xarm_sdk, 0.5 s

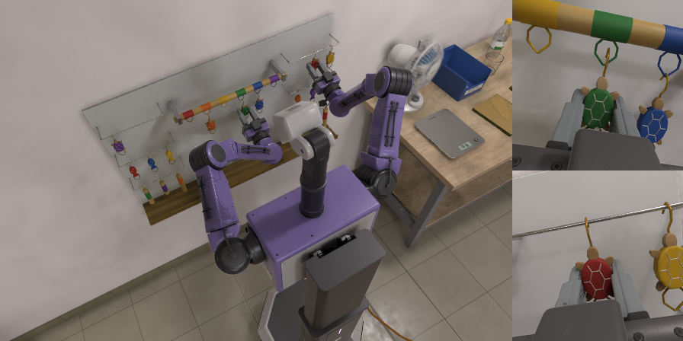R 638 -392 458, 97 -1 26, -1 -100 0, 32. L 612 -59 407, 97 -1 25, -1 -100 0, 32. Base. Camera -372 308 1445, 55 -21 -81, -47 -88 -9
right.set_servo_cartesian([638.5, -391.6, 458.1, -0.7, -75.0, 179.9])
right.set_gripper_position(292)
left.set_servo_cartesian([612.3, -59.5, 406.8, 0.4, -75.3, 178.9])
left.set_gripper_position(292)
base.move(0.0, 0.0, 0.0)

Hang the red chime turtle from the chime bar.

right.set_servo_cartesian([637.9, -391.9, 463.4, -0.7, -75.0, 179.8])
right.set_gripper_position(248)
left.set_servo_cartesian([623.2, -59.8, 392.9, 0.3, -75.4, 178.9])
left.set_gripper_position(248)
